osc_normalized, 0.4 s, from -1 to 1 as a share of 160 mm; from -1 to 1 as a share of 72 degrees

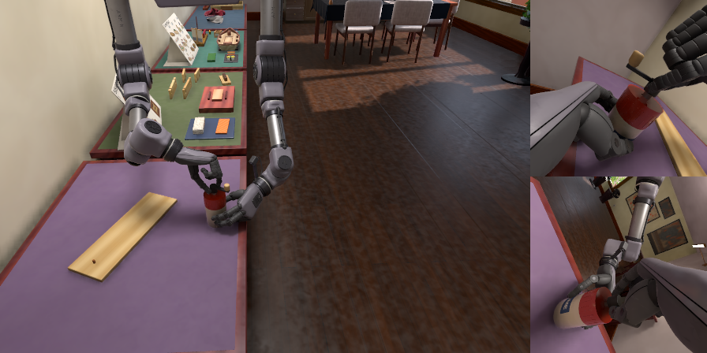R 376 -39 133, 40 25 -88, -18 97 19, 5, tips 14 32 124, 22 61 125, 5 43 70, -11 40 62, -27 37 56. L 374 -33 41, -18 -91 -38, -98 19 0, 54, tips 15 -13 124, 24 -83 125, 5 -83 126, -12 -43 56, -28 -40 51. Base. Camera 1152 -79 706, -79 20 -58, 24 97 -1

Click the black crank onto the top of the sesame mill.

[0.000, 0.000, 0.012, 0.000, 0.000, 0.000, 1.00, 0.000, 0.000, 0.000, 0.000, 0.000, 0.000, 0.000, 0.000, -0.019, 0.000, 0.003, -0.018, 0.000, 0.003, -0.017, 0.000, 0.000, 0.000, 0.000, 0.000, 0.000, 0.17, 0.000, 0.000, 0.000, 0.000, 0.000, 0.000, 0.000, 0.000, 0.000, 0.000, 0.000, 0.000, 0.000, 0.000, 0.000, 0.000, 0.000, 0.000]
